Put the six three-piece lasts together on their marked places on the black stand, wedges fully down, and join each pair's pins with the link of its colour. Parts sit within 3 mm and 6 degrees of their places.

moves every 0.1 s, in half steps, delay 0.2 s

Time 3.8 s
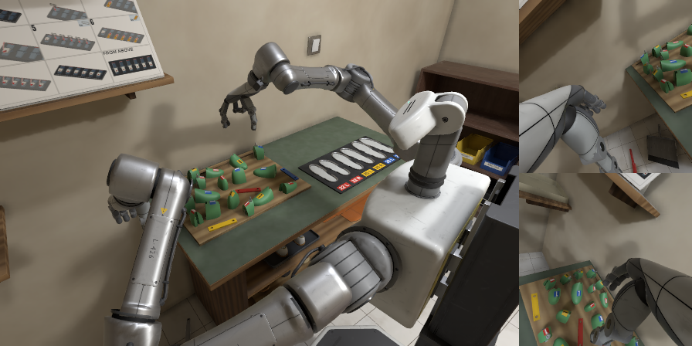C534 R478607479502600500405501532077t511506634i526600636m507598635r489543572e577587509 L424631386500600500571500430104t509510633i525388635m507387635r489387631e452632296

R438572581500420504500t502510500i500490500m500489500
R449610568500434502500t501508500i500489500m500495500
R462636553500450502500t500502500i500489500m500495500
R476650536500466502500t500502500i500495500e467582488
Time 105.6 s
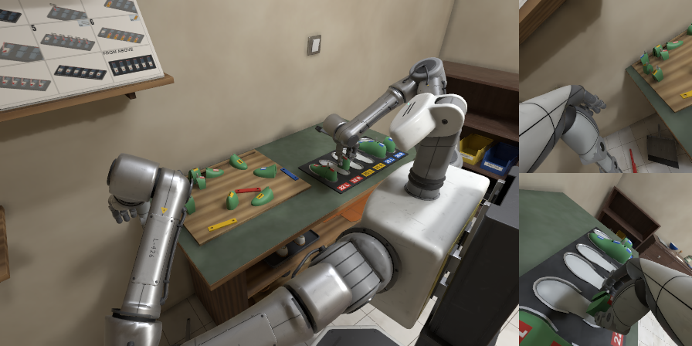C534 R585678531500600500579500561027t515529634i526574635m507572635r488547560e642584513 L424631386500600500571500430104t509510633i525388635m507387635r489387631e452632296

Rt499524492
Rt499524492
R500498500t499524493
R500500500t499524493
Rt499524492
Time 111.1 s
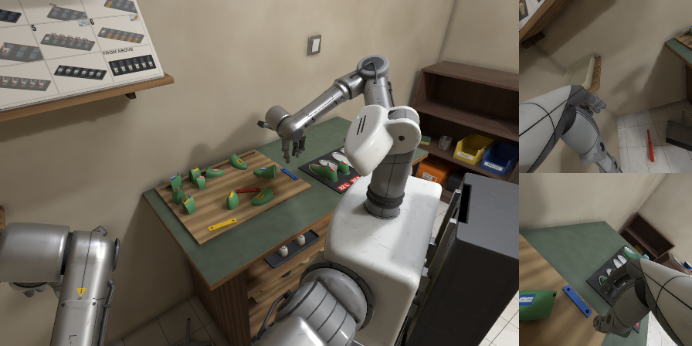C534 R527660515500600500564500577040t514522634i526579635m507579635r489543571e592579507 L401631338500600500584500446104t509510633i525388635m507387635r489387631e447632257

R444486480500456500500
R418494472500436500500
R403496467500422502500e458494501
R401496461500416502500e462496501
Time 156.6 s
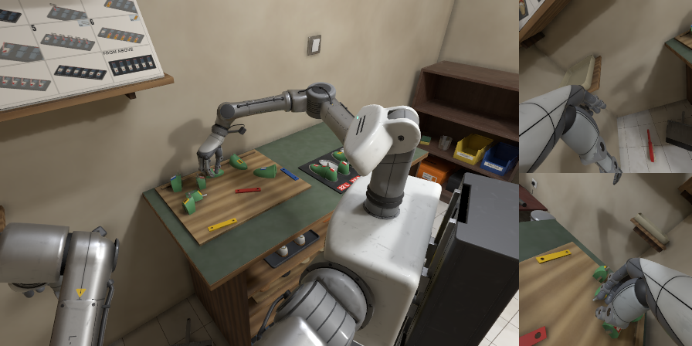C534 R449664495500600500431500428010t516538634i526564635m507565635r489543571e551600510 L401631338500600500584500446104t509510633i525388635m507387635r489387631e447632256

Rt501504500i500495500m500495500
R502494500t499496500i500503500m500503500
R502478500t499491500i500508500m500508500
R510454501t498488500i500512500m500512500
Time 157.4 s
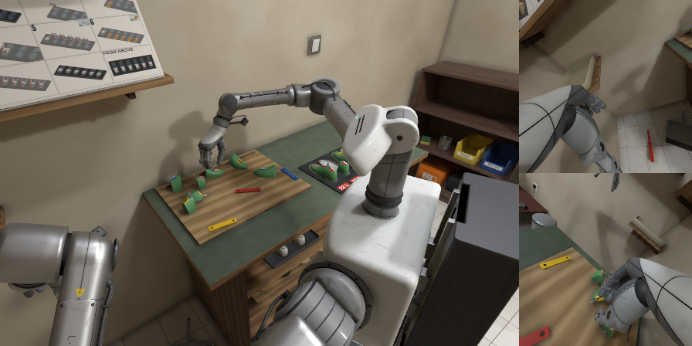C534 R454654496500600500431500428026t515530634i526572635m507572635r489543571e554597510 L401631338500600500584500446104t509510633i525388635m507387635r489387631e447632256

R641482534
R641494536
R637502532
R622504527e601496487
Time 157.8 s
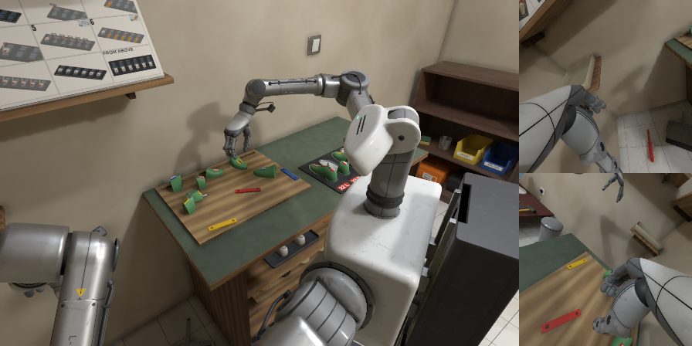C534 R479646502499600501431500428048t513519634i526583635m507583635r489543571e578591512 L401630338500600500584500446104t509510633i525388635m507387635r489387631e447632256

R590506520e569496487
R555506512e539498491
R524506504
R508502501
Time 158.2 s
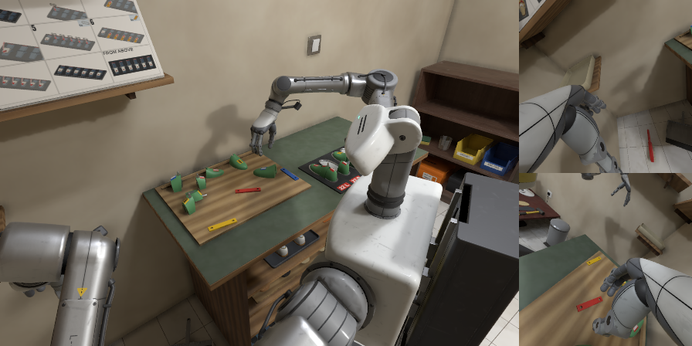C534 R501647508499600500431500428049t513518634i526583635m507583635r489543571e600591510 L401630338500600500584500446104t509510633i525388635m507387635r489387631e447632256

R502500500500500500500
hold
hold
hold
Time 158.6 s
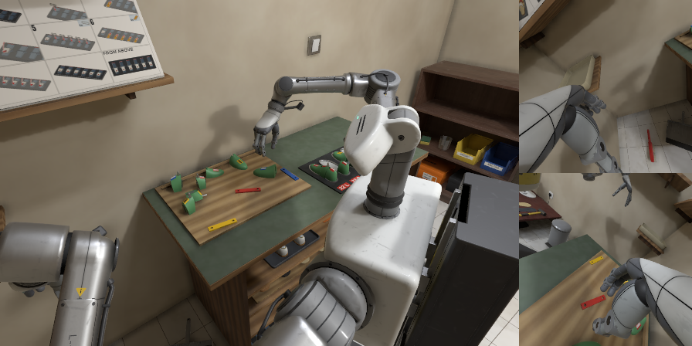C534 R503648508500600500431500428049t513518634i526583635m507583635r489543571e602591509 L401631338500600500584500446104t509510633i525388635m507387635r489387631e447632257

hold
hold
R502500498
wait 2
R500486500500502500500t500501500i500499500m500499500
R494474502500508500500t500499500i500501500m500501500
R474474508500524500500
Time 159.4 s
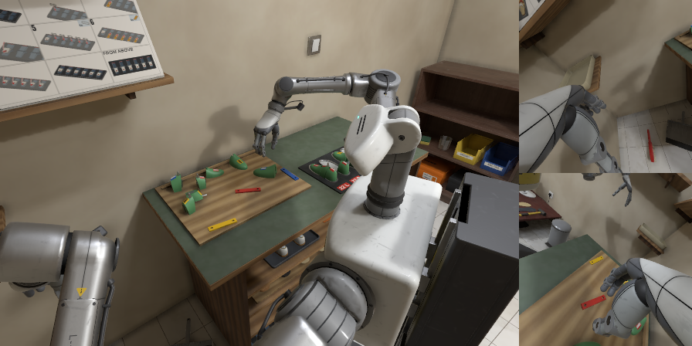C534 R503648508500600500431500428049t513518634i526583635m507583635r489543571e602591510 L401630338500600500584500446104t509510633i525388635m507387635r489387631e447632256

R455486511500544500500
R435494519500564500500i500501500
R423496521500576500500
R417496524502580502500e460488503
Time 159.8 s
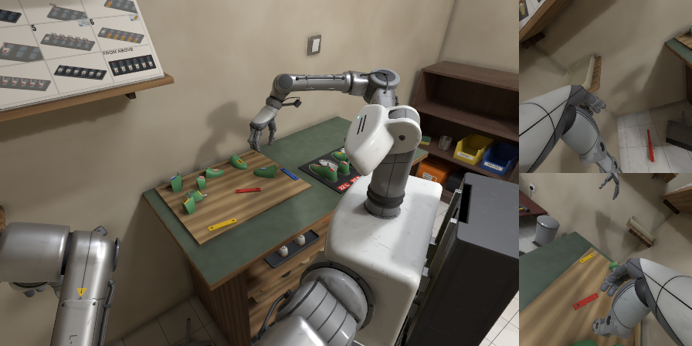C534 R498644510500600500420500440050t513518634i526584635m507584635r489543571e601590510 L401630338500600500584500446104t509510633i525388635m507387635r489387631e447632256

R415498522502582502500
R415496522502584504500
R415498522502582504500
R415502524504582502500
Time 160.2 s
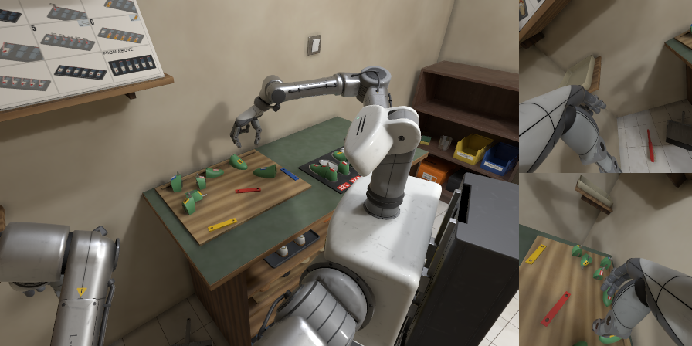C534 R481643515502600499400502492051t513517634i526585635m507584635r489543571e593588510 L401631338500600500584500446104t509510633i525388635m507387635r489387631e447632257

R415506524504584502500
R415514524504584502500e381502492
R415524524504582502500e368506483
R415542524504582502500e356518474
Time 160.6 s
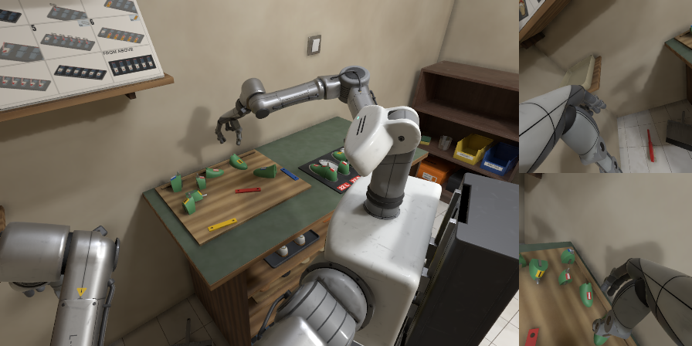C534 R463644520501600499413502549051t513517634i526585635m507584635r489543571e575588511 L401630338500600500584500446104t509510633i525388635m507387635r489387631e447632257

R419564524504580502500
R433592519504566500500
R451608513504548500500
R476596508502528502500e437556482
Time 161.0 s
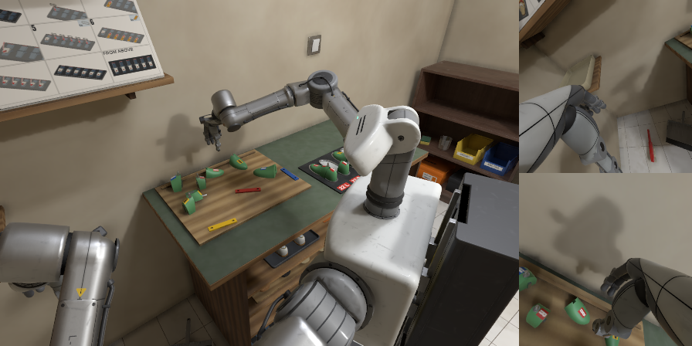C534 R446652526500600499455501589051t513517634i526585635m507584635r489543571e548591507 L401631338500600500584500446104t509510633i525388635m507387635r489387631e447632256

R494568502502512502500
R502532502502504502500
hold
R502500500
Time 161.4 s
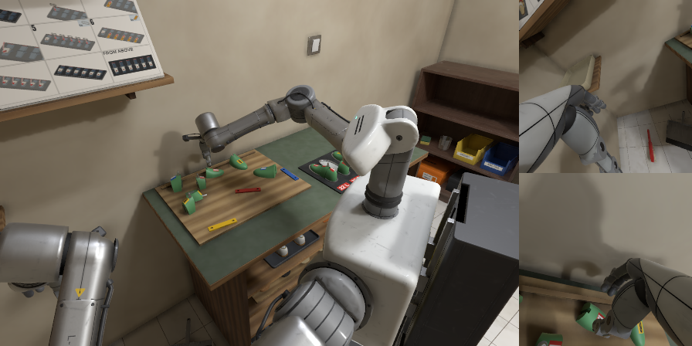C534 R439671528500600500477501597051t513517634i526585635m507584635r489543571e534601503 L401631338500600500584500446104t509510633i525388635m507387635r489387631e447632256

hold
hold
hold
hold
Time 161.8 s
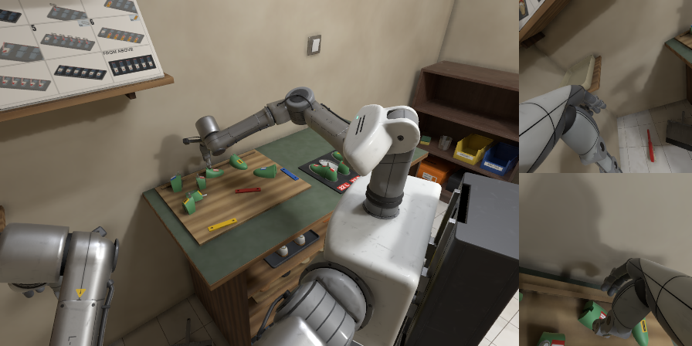C534 R439672528500600500477500597051t513517634i526585635m507584635r489543571e534602503 L401631338500600500584500446104t509510633i525388635m507387635r489387631e447632256

R504498502
hold
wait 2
R504520500
R502540500
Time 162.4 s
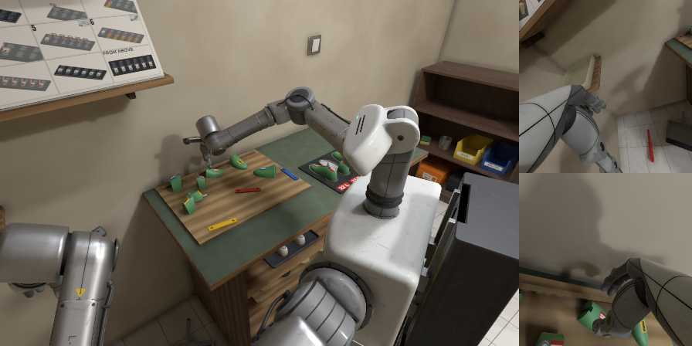C534 R439672528500600500477500597051t513517634i526585635m507584635r489543571e534602503 L401631338500600500584500446104t509510633i525388635m507387635r489387631e447632256

R502548500
R502540500
R504532500
R504522500
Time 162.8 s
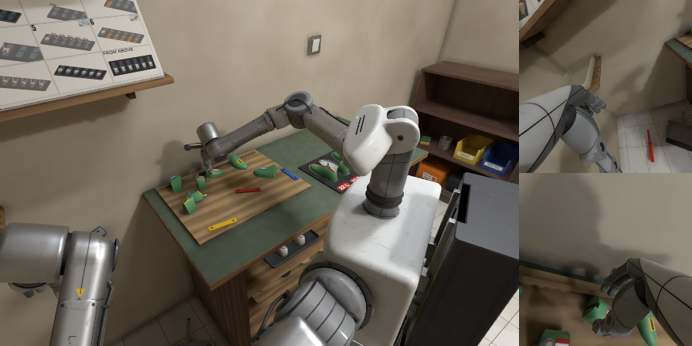C534 R439680528500600500477500597051t513517634i526585635m507584635r489543571e533606503 L401631338500600500584500446104t509510633i525388635m507387635r489387631e447632256

R502512500
R502504500
hold
hold
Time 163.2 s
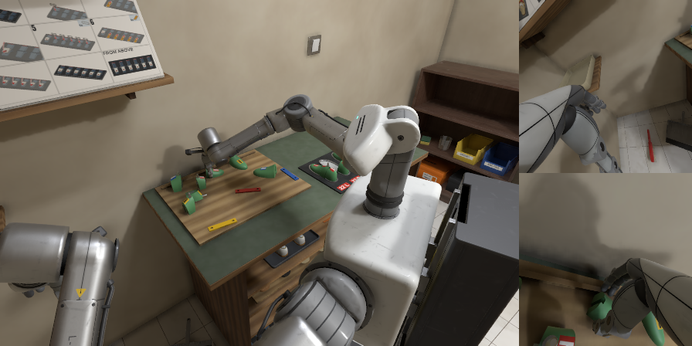C534 R439684528500600500477500597051t513517634i525584635m507584635r489543571e533609503 L401630338500600500584500446104t509510633i525388635m507387635r489387631e447632256

Rt500502500i500499500m500498500
Rt501506500i500495500m500495500
hold
Rt501505500m500495500
Rt501505500i500495500m500495500
Rt500500499m500499500
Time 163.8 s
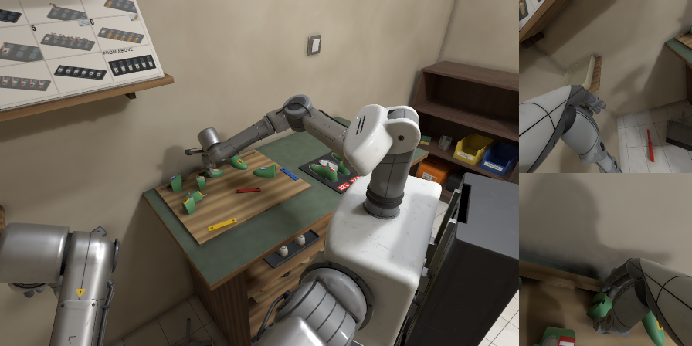C534 R439684528500600501477499597044t514522634i525583635m507580635r489543571e533609503 L401631338500600500584500446104t509510633i525388635m507387635r489387631e447632256

Ri500495500
Ri500495500m500501500
Ri500495500
Rt500499501i500495500
Ri500494500
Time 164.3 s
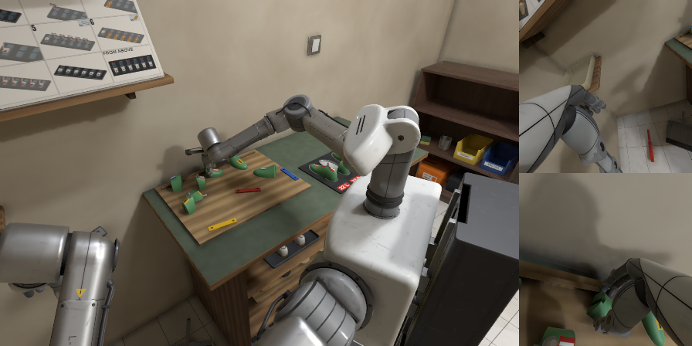C534 R439684528499600501477499597041t514522634i526579636m507580636r489543571e533609503 L401631338500600500584500446104t509510633i525388635m507387635r489387631e447632256

Ri500494500
Ri500493500
Ri500493500
Rt500503499i500497499m500499499
Rt501513498i499493498m499495499r500500499
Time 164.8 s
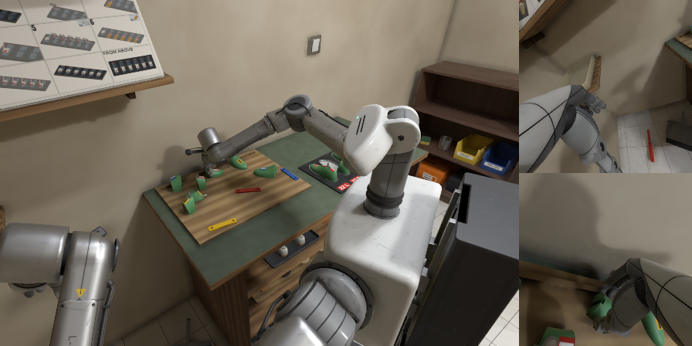C534 R439684528499600501477499597040t514521635i526575636m507580636r489543571e533609503 L401631338500600500584500446104t509510633i525388635m507387635r489387631e447632256

Rt502522495i498489496m499490497r500500497
Rt502527493i498484496m499488497
R504500500t502526493r500500497
R504484500t502526493i498484496r500500497e496490496
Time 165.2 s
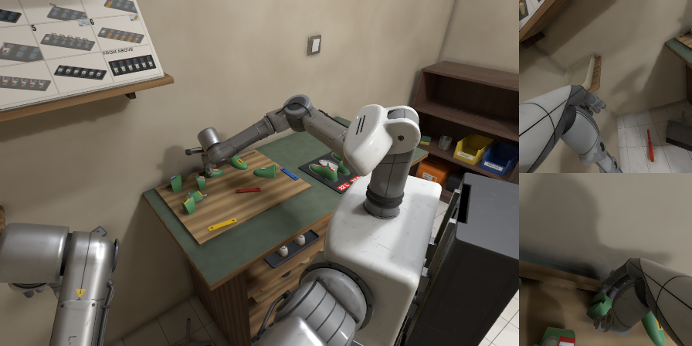C534 R439684528499600501477499597035t514524634i526574636m506577635r489543569e533609503 L401631338500600500584500446104t509510633i525388635m507387635r489387631e447632256

R508462499498498500500t502526493r500500497e506474500
R530428502500488500500t502526493r500500497e539454513
R561406506500476500500t502526493r500501497e576440527
R597410511500462500500t502526493r500501497
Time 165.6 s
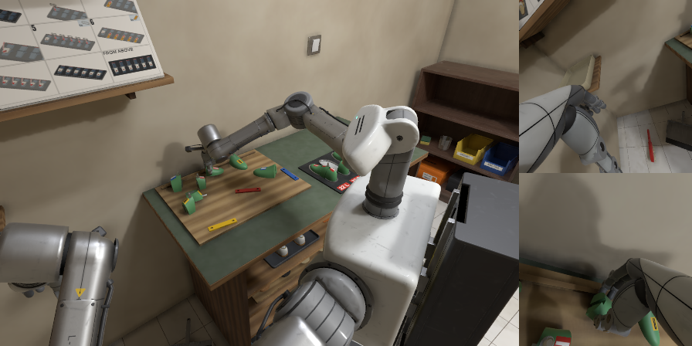C534 R439679528500600500476500597034t514524634i526574636m506575635r489543565e533606503 L400631338500600500584500446104t509510633i525388635m507387635r489387631e447632256

R623432513498452498500t502526493
R639454516498444498500t502526493r500501498
R644468518498440498500t501526493
R650482518498440500500t501526493r500501499
